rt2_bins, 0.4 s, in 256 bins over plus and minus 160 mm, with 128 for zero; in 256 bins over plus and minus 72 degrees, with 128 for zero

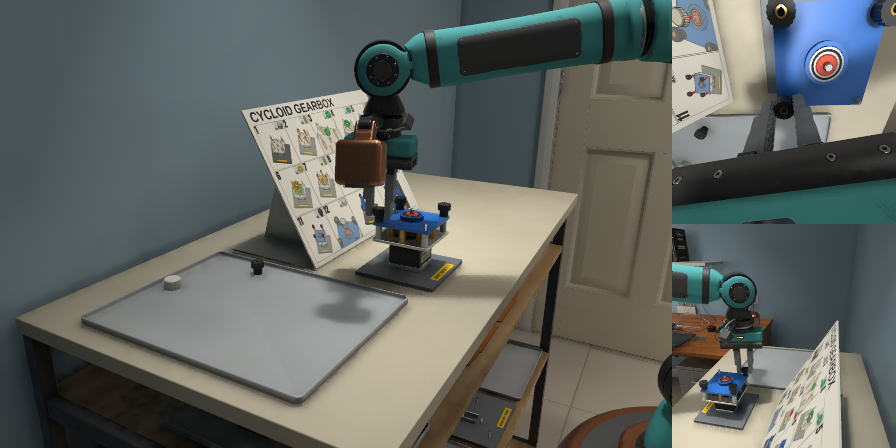R 537 352 117, 0 0 -100, -93 -37 0, 21. Base. Camera -6 1088 399, 62 -72 -32, -76 -65 0

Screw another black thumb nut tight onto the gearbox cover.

0 128 128 128 128 128 43 254 128 128 128
